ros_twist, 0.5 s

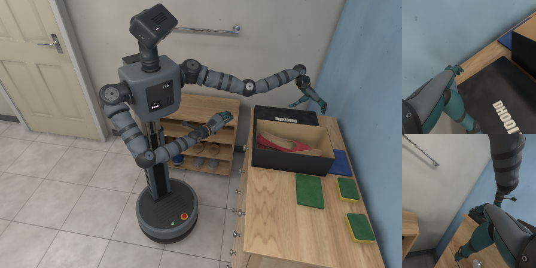R 185 289 9, -20 69 -69, -7 70 71, 96, tips 15 -12 123, 21 106 124, 4 106 125, -13 107 122, -28 104 102. L 407 657 68, -2 -12 -99, -70 -70 11, 96, tips 15 36 106, 21 -130 107, 4 -130 108, -13 -130 104, -31 -125 83. Camera 930 -360 855, -60 42 -69, 57 82 1

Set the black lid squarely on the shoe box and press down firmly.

right_twist: {linear: {x: -0.001, y: 0.000, z: 0.000}, angular: {x: 0.00, y: 0.00, z: 0.00}}
right_gripper: {position: 0.096}
right_thumb: {thumb_x: 0.000, thumb_y: 0.000, thumb_z: 0.000}
right_index: {index_x: 0.000, index_y: 0.000, index_z: 0.000}
right_middle: {middle_x: 0.000, middle_y: 0.000, middle_z: 0.000}
right_ring: {ring_x: 0.000, ring_y: 0.000, ring_z: 0.000}
right_little: {little_x: 0.000, little_y: 0.000, little_z: 0.000}
left_twist: {linear: {x: -0.010, y: -0.006, z: -0.086}, angular: {x: 0.00, y: 0.00, z: 0.00}}
left_gripper: {position: 0.096}
left_thumb: {thumb_x: 0.000, thumb_y: 0.000, thumb_z: 0.000}
left_index: {index_x: 0.000, index_y: 0.000, index_z: 0.000}
left_middle: {middle_x: 0.000, middle_y: 0.000, middle_z: 0.000}
left_ring: {ring_x: 0.000, ring_y: 0.000, ring_z: 0.000}
left_little: {little_x: 0.000, little_y: 0.000, little_z: 0.000}
